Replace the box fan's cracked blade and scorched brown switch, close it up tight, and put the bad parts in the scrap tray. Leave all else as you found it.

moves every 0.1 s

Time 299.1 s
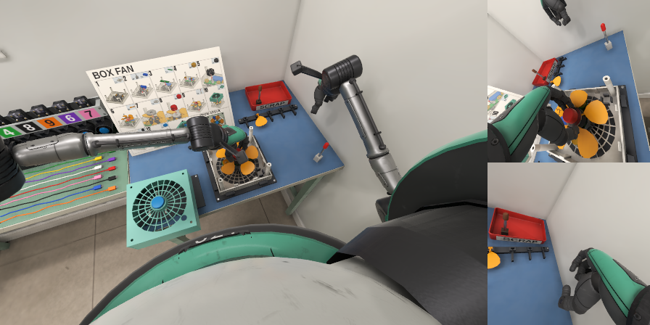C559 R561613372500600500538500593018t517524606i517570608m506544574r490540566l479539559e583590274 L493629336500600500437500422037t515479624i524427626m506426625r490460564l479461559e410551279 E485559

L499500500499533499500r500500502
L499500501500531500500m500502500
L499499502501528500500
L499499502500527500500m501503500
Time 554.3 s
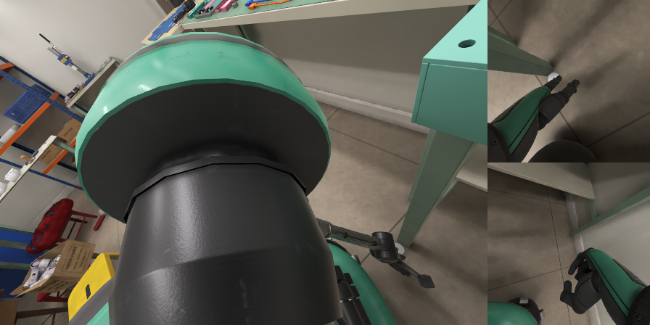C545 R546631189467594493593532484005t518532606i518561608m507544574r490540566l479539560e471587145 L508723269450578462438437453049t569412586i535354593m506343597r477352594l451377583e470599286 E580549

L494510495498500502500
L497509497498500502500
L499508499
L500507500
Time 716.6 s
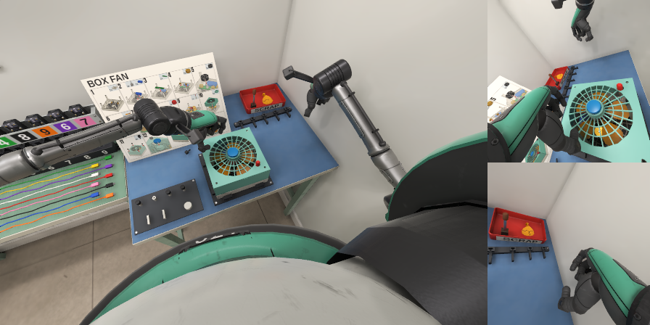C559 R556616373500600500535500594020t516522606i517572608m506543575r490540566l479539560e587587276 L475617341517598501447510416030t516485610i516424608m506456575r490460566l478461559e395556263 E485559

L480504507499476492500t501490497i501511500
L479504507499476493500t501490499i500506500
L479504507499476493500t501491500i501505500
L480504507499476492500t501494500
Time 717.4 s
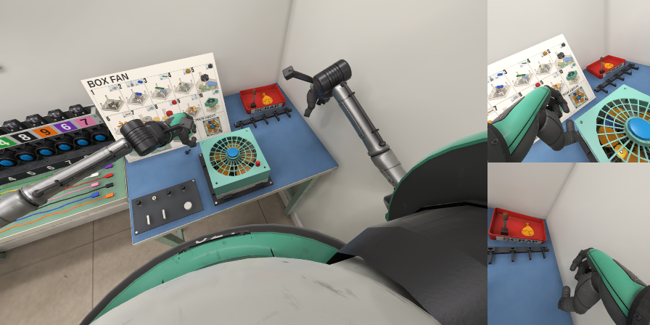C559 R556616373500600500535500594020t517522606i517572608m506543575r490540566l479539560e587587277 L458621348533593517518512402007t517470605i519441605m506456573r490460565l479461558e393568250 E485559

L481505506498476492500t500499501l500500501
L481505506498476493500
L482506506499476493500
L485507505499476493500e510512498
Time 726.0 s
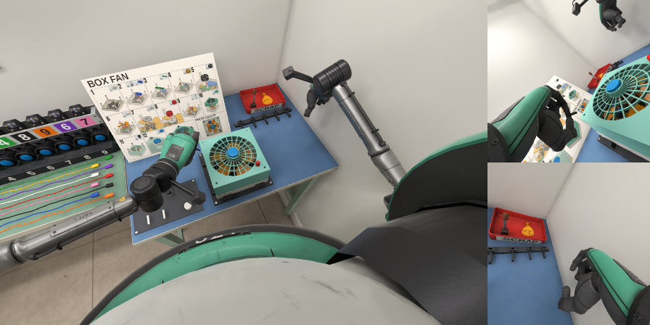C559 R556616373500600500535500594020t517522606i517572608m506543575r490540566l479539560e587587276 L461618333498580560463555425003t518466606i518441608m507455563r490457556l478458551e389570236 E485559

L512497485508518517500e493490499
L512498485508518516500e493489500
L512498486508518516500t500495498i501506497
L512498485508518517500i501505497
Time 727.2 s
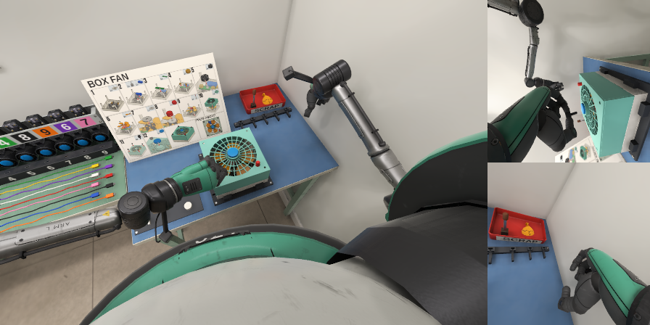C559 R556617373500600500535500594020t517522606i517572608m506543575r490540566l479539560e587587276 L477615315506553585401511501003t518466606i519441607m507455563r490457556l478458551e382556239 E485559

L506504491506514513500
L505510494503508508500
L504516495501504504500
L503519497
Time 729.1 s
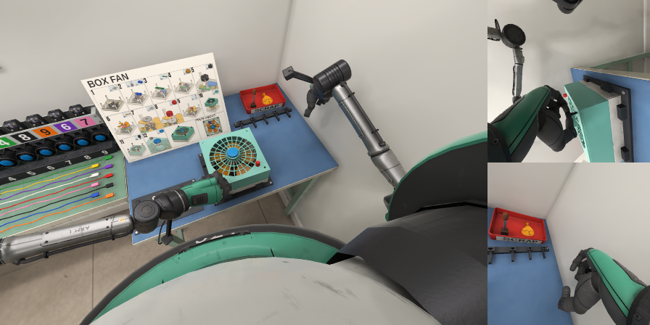C559 R556617373500600500535500594020t517522606i517572608m506543575r490540566l479539560e587587276 L479627313510550586401500512003t518466606i519441607m507455563r490457556l478458551e385561242 E485559

hold
L500502500
L500502500
L500503500
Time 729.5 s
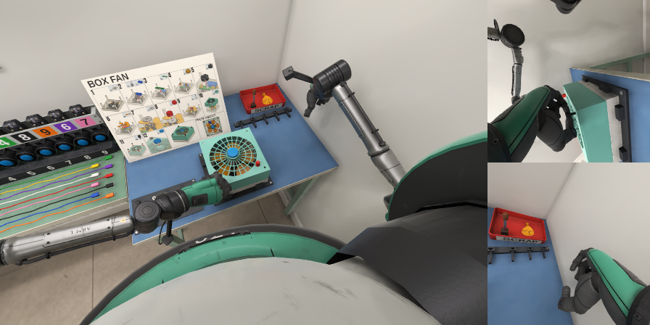C559 R556617373500600500535500594020t517522606i517572608m506543575r490540566l479539560e587587276 L479628313510550586401500512003t518466606i519441607m507455563r490457556l478458551e385561241 E485559

L500503500
L500503500
L500504500
L499505500t501494497i501506497
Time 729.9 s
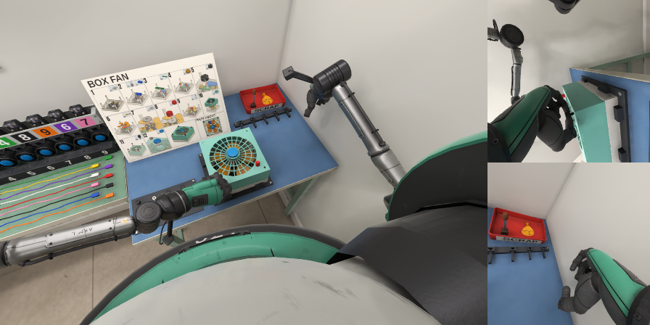C559 R556617373500600500535500594020t517522606i517572608m506543575r490540566l479539560e587587277 L479629313510550586401500512003t517466606i519441607m507455563r490457556l478458551e386562241 E485559

L499499500t501493497i501507497
hold
hold
L500499500
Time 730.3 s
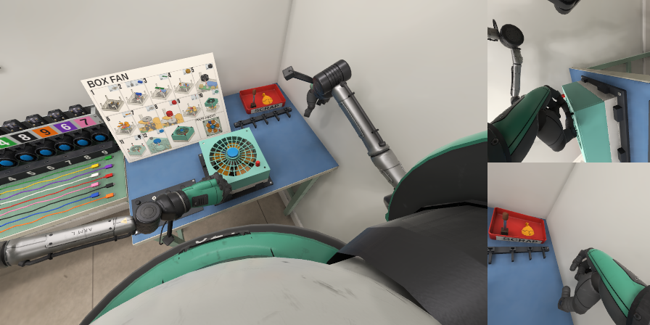C559 R556617373500600500535500594020t517522606i517572608m506543575r490540566l479539560e587587276 L479629313510550586401500512002t518466606i518441607m507455563r490457556l478458551e386562241 E485559

L500499500
Lt501496498i501504498
Lt500499500i500501500
Lt500501500i500499500
Lt500502500i500499500
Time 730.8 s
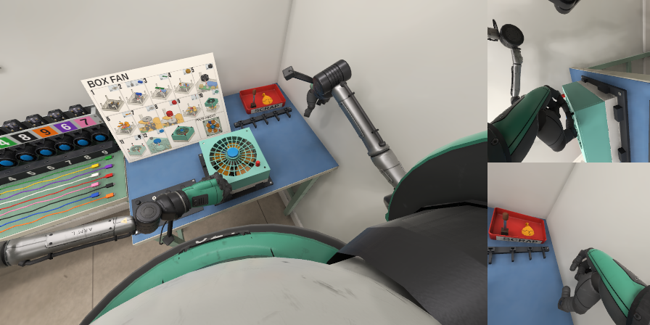C559 R556617373500600500535500594020t517522606i517572608m506543575r490540566l479539560e587587276 L479629313510550586401500512004t518467606i518440608m507455563r490457556l478458551e386562241 E485559

Lt500502500i500498500
Lt500503500i500498500
L500496500t499505500i499493500m500501503r500502502l500501502
L500486499t499505500i499494500m500501507r500501504l500501503
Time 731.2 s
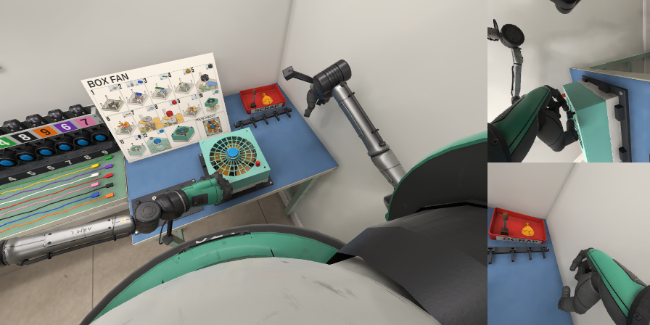C559 R556617373500600500535500594020t517522606i517572608m506543575r490540566l479539560e587587276 L479628313510550586401500512011t517471606i518435608m507456565r490458557l478459552e386562241 E485559

L499478499499500500500m500502507r500503504l501503504
L498478498497498499500m500500506r500501505l501501505
L499483497494494497500m500500505r500500504
L499489497487488495500m500499503r500500504l500500503
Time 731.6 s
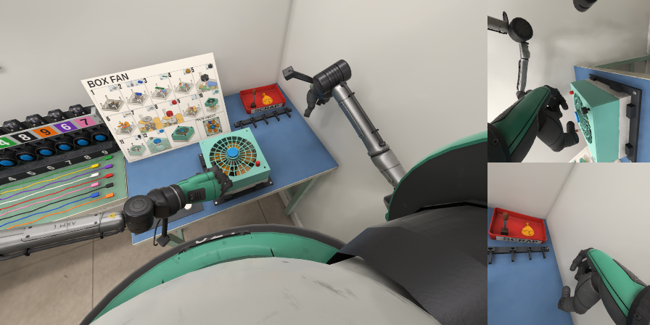C559 R556617373500600500535500594020t517522606i517572608m506543575r490540566l479539560e587587276 L478620312507555583400504505014t517474606i517432608m507457573r490459563l479461557e383555243 E485559

L499493498482484493500r500500502
L500495499480483493500m500500501r500500502l500500502
L500496498479482492500r500500502
L499496498478481492500e503490514
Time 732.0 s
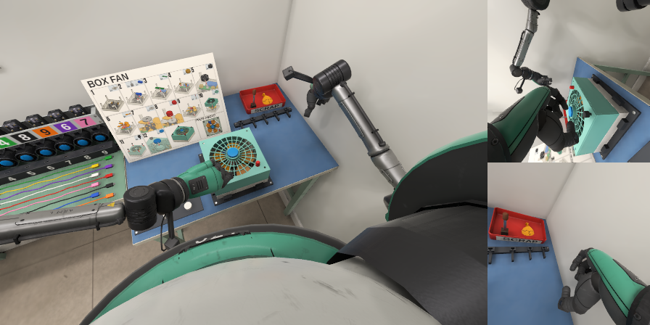C559 R556617373500600500535500594020t517522606i517572608m506543575r490540566l479539560e587587276 L478618310495578563404513477014t517474606i517432608m507457574r490459566l478461559e383551248 E485559

L498496498479481492500e503490513
L498496498479482492500
L497498499479482492500
L497498500479481492500
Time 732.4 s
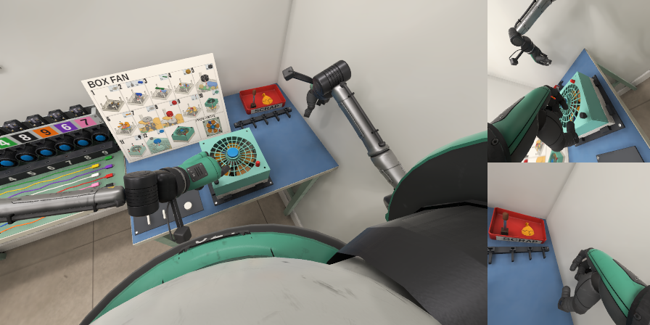C559 R556617373500600500535500594020t517522606i517572608m506543575r490540566l479539560e587587276 L476618309492594534416512447014t517474606i517432608m507457574r490459566l478461560e384547253 E485559

L497499500479481492500
L498500499479482492500
L497501499481484493500
L497504499486488495500
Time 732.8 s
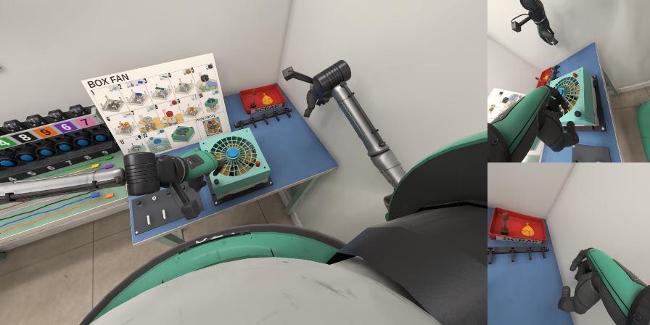C559 R556617373500600500535500594020t517522606i517572608m506543575r490540566l479539560e587587276 L476618307499600505434503425014t517474606i517432608m507457574r490459566l478461560e385546255 E485559

L498509498492493497500
L499516498497497499500
L500516499
L500509500500500500500e502503502
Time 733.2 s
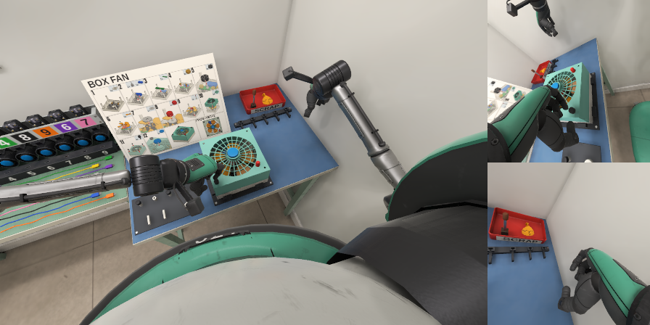C559 R556617373500600500535500594020t517522606i517572608m506543575r490540566l479539560e587587276 L475624307500600500437500422014t517474606i517432608m507457574r490459566l478461560e386549256 E485559

L500503500e500498502
hold
hold
hold
L500503500t500499500i500501500
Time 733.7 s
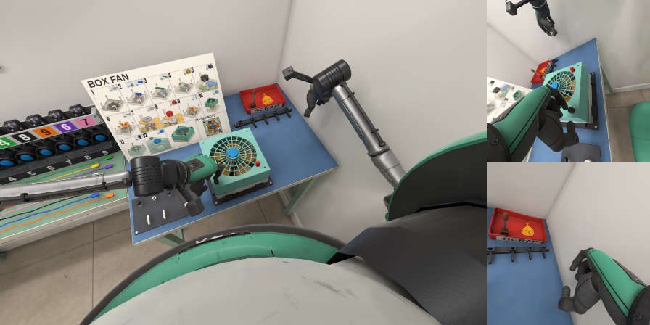C559 R556617373500600500535500594020t517522606i517572608m506543575r490540566l479539560e587587276 L475625307500600500437500422014t517474606i517432608m507457574r490459566l478461560e386548256 E485559

L500506502t500498500i500503499m500500499r500500499l501500499
L500507502t501500500i500501500m500499500r500501500l501500500
L500507501t501500500
L500508500m500500501
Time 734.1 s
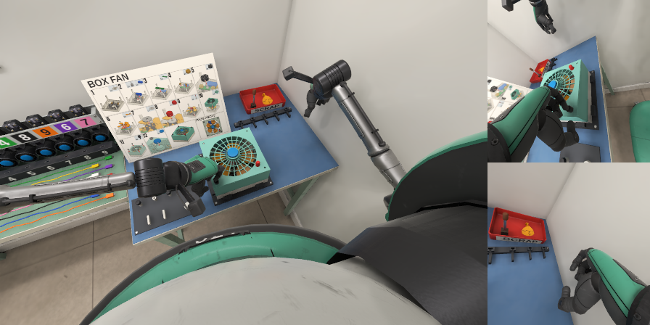C559 R556617373500600500535500594020t517522606i517572608m506543575r490540566l479539560e587587276 L475628307500600500437500422013t518473606i517434608m507456574r490460566l479461559e387550256 E485559

L500509499
L500510499r500499500
L499513499t499500500
L497516499i499498503
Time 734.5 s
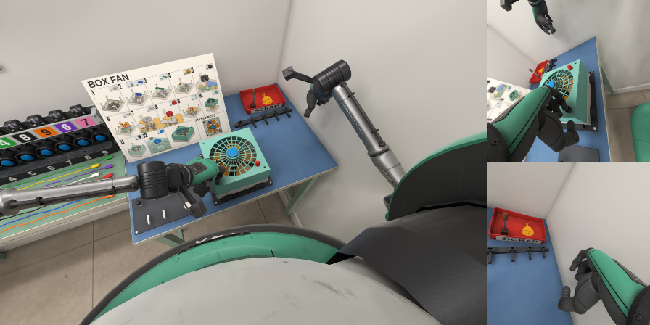C559 R556617373500600500535500594020t517522606i517572608m506543575r490540566l479539560e587587277 L476630308501600502436502423012t517473606i518435604m507457575r490460566l479461560e387551257 E485559

L496518499
L496517498
hold
Li498497507
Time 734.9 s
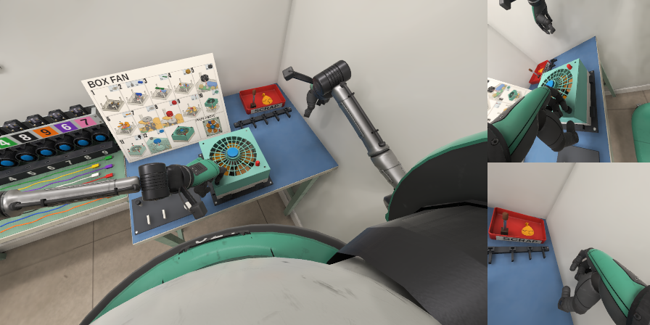C559 R556617373500600500535500594020t517522606i517572608m506543575r490540566l479539560e587587277 L476631308502600502436503423012t517473606i518436603m507457575r490460566l479461560e388552257 E485559

Li498496507
Li498495508
Li498495509
Li498494510
Li497493510
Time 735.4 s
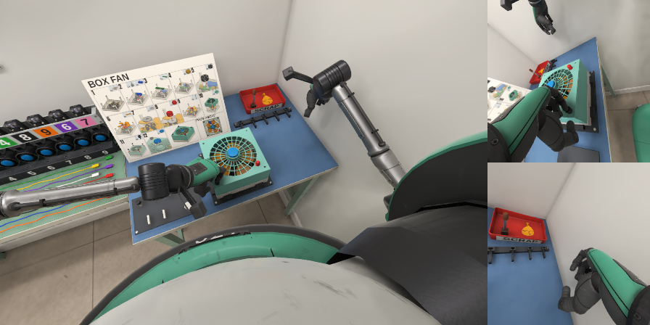C559 R556617373500600500535500594020t517522606i517572608m506543575r490540566l479539560e587587277 L476631309502600503436503423011t517473606i518437605m507457575r490460566l479461560e388552256 E485559

Li497491510
hold
R498500500t500503500i500497500 L496513497t500502500i497489509
R487501494500497500500t500502499i500498499m500500499 L494503497i497488508
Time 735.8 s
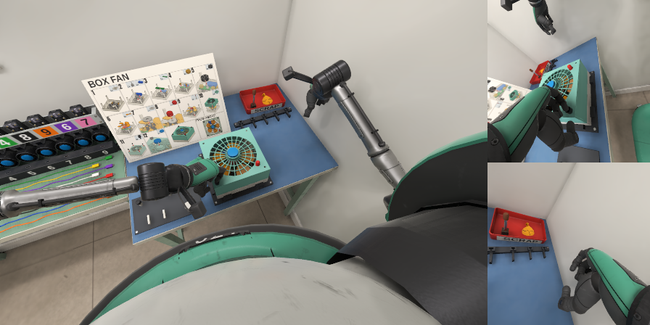C559 R556616373500600500535500594018t517523606i517570608m506543575r490540566l479539560e587587277 L476630308502600502437503423013t517474606i518436607m507457575r490460566l479461560e387552256 E485559

R473503487500493500500t501505499i501495499m500500498r500500498l500500498 L490492497t500501500i497487508
R462503481500490500500t500499500i500499500m500501500r499500500l500499500 L475491498i498488506
R455504476500488500500t500502499i500497499m500500499r500500499l500500499 L459494497e481478476
R452503474500487500500t500500501i500501501m500500501r500500501l500500501 L449497494i501505496e479475467
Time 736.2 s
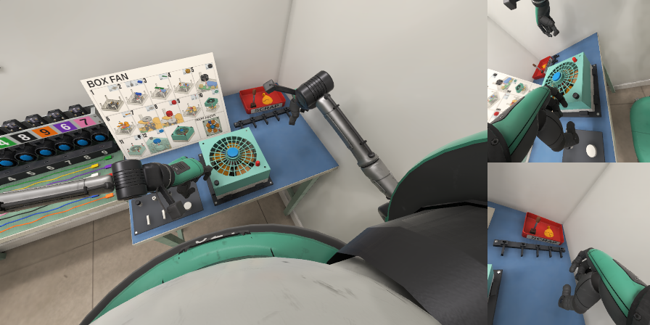C559 R539618363500600500520500598015t517526605i517567607m506544573r490540565l479539559e585590273 L463627306500600501437501422019t517474606i515423614m507457575r490460566l479461560e382546249 E485559

R451503473499487500500t500501500i500498500 L445499494i502508494e481476463
R451503473499487500500i500501501 L445500495i501507495
R452505474500487500500 L445501495
R452505475500487500500 L444501495
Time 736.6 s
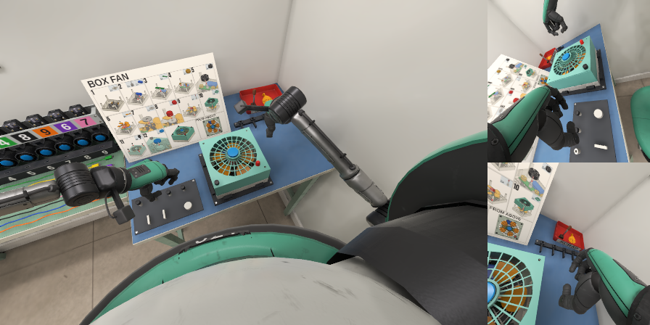C559 R518619352500600500501500600015t517526606i517568608m506543574r490540566l479539560e580592272 L440627303501600501437501422015t517474606i517431608m507457575r490460566l479461560e375537234 E485559

R452504474500487500500 L444501495
R452503474500487500500e485504502 L445501495
R452503474500487500500 L447500495
R453504475500488501500 L456500496
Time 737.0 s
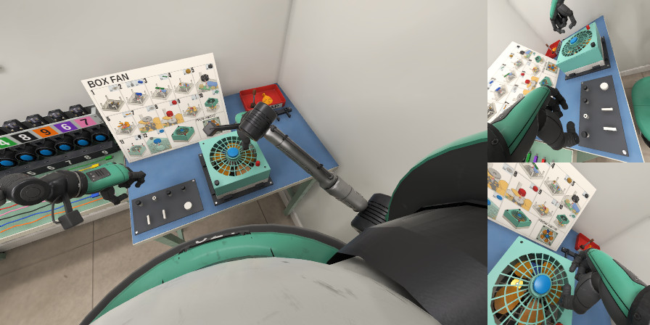C559 R497620341501600500482500598015t517526606i517568608m506543574r490540566l479539560e573595272 L416627301501600501437501422015t517474606i517431608m507457575r490460566l479461560e374532220 E485559

R453505474499488501500 L468500497
R452504474499487500500 L483500499
R452503474500487500500
R453503474500487500500 L500500500
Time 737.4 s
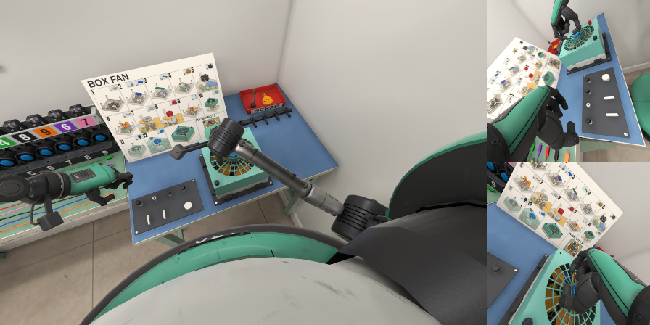C559 R477622329501600500464500593015t517526606i517568608m506543574r490540566l479539560e562597272 L410627300501600500437501422015t517474606i517431608m507457575r490460566l479461560e374532217 E485559

R453503475500487501500e479498511
R453504474500487501500e481495517
R454506475500488500500e477496512
R458515478499489500500
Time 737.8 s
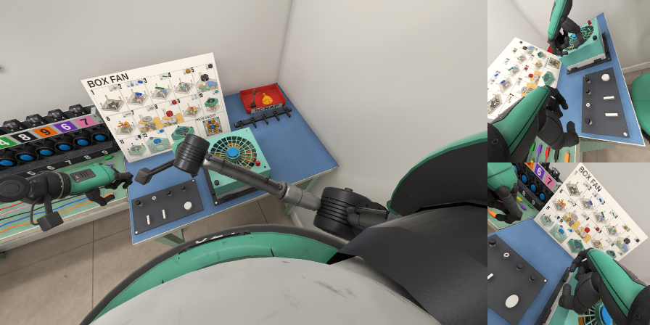C559 R456624318501600501447500585015t517526606i517568608m506543574r490540566l479539560e552595277 L410627300500600500437500422015t517474606i517431608m507457575r490460566l479461560e374532216 E485559

R464526481499490501500
R478537488500494501500
R492544495
R499543499
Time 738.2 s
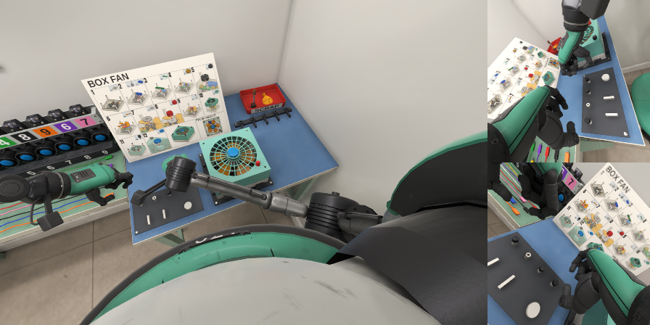C559 R448640314501600500440500580015t517526606i517568608m506543574r490540566l479539560e546596275 L410627300500600500437500422015t517474606i517431608m507457575r490460566l479461560e374532217 E485559

R501538501
R502531500
R501523500
R501512500
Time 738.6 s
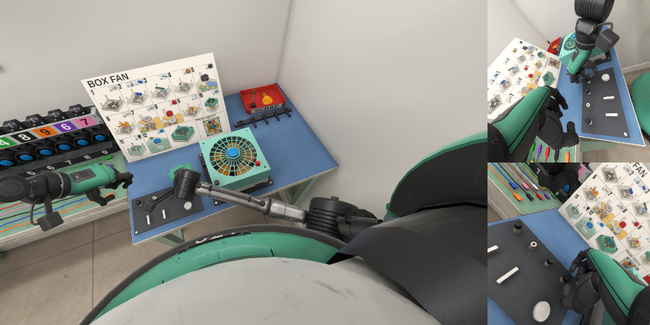C559 R448652314500600500440500580015t517526606i517568608m506543574r490540566l479539560e546597272 L410627300500600500437500422015t517474606i517431608m507457575r490460566l479461560e374532217 E485559

hold
hold
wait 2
R499500500t501504501i501495500
R498499499
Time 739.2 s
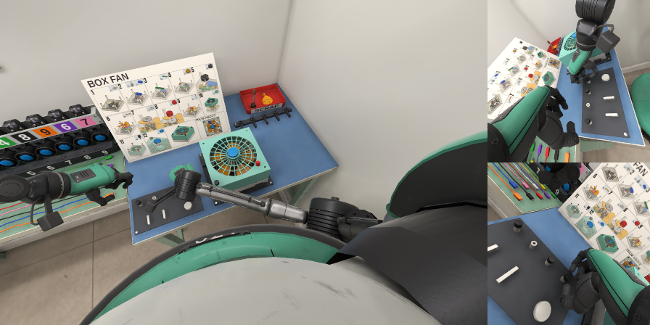C559 R448652314500600500441500580013t517527606i518567608m506543574r490540566l479539560e546597272 L410627300500600500437500422015t517474606i517431608m507457575r490460566l479461560e374532217 E485559

Ri500495500
Rt500502500i500495500
Rt500502500i500495500
Rt500502500i501495500
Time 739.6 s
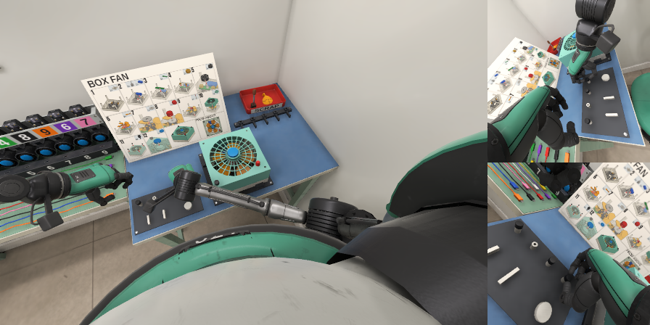C559 R448652313500600500441500580006t518531607i518560608m506543574r490540566l479539560e546597272 L410627300500600500437500422015t517474606i517431608m507457575r490460566l479461560e374532217 E485559

Rt500503500i501495500
Rt500500499i500499499
Rt501505497i501494496m500500499r500500499l500500499
Rt501512493i502488492m500500497r500500497l501500497
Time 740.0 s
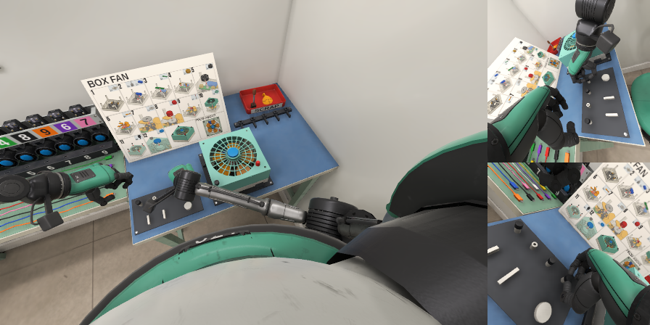C559 R448652314500600500441500580004t518532606i518558608m506543574r490540566l479539559e546597272 L410627300500600500437500422015t517474606i517431608m507457575r490460566l479461560e374532217 E485559

Rt502516491i503485490
R500497499m500500497r500500497l501501497
R500485499t502516492i504483490m500500497r500500497l501500497e502499504
R500471500m500500497r500500497l500500498e503498506
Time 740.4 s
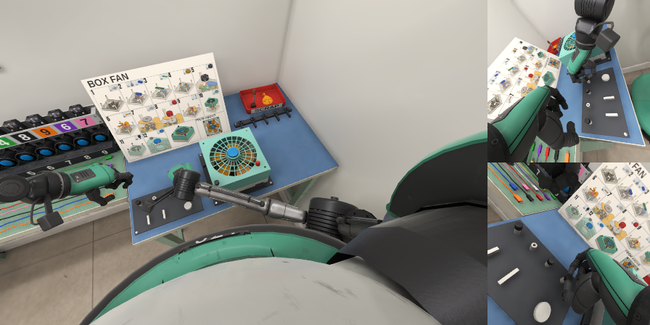C559 R448649313500600500441500580002t518534606i519558608m507544570r490540562l479540556e546597273 L410627300500600500437500422015t517474606i517431608m507457575r490460566l479461560e374532217 E485559

R500458500m500500497r500500497l500500498e501498507
R501450500e499497508
R506448500m500500497r500501497l500501498
R514451502500501500500
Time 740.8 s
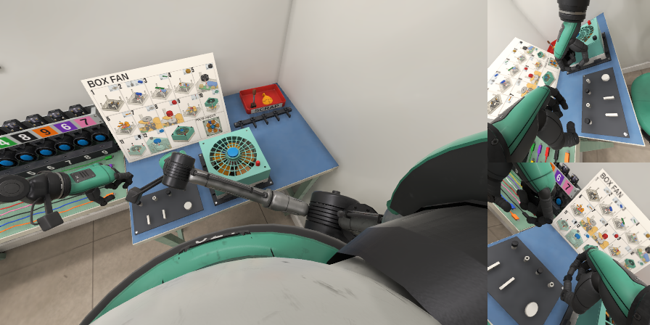C559 R449630314500600500441499581002t518533606i518558609m507544567r490540559l479540553e547596276 L410627300500600500437501422015t517474606i517431608m507457575r490460566l479461560e374532217 E485559

R529464504500507500500m500500497l500501498
R542478506500512499500m500501498r499501499
R551490507500514499500
R554497507499514500500
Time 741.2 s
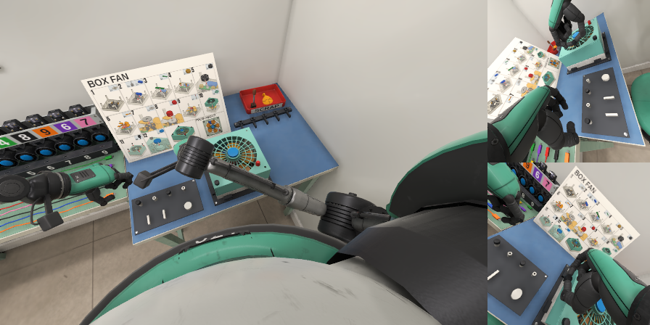C559 R465619316500600501453499588003t518533606i518558609m507544564r490541557l478541551e556597274 L410627300501600500437501422015t517474606i517431608m507457575r490460566l479461560e374532217 E485559

R554501508500514500500m500501499r500502499l500501499e539499489
R554501508500513499500e539497490
R554501507500513499500e538495488
R554501507500513499500e537493485
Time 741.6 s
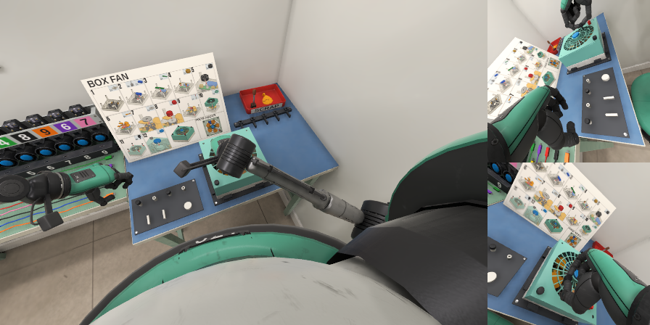C559 R488619319499600500471500596003t518533606i518558609m507545563r490543556l478542551e573596269 L410627300501600500437500422015t517474606i517431608m507457575r490460566l479461560e374532217 E485559

R554501508500514499500e537490485
R553501507500514500500
R550503507500513500500
R544507506500512499500
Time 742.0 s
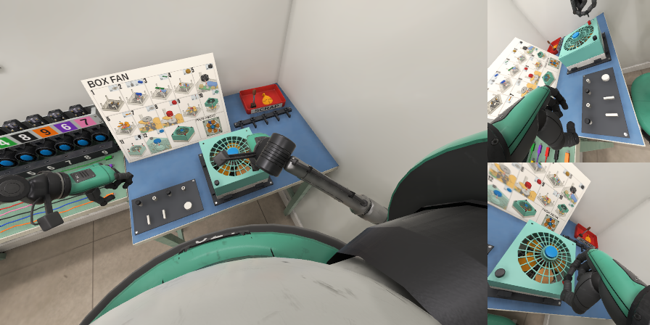C559 R510620323499600500491500600003t518533607i518558609m507545563r490543556l478542551e589591262 L410627300500600500437500422015t517474606i517431608m507457575r490460566l479461560e374532217 E485559

R529514504500508499500
R514519502
R505514501
hold
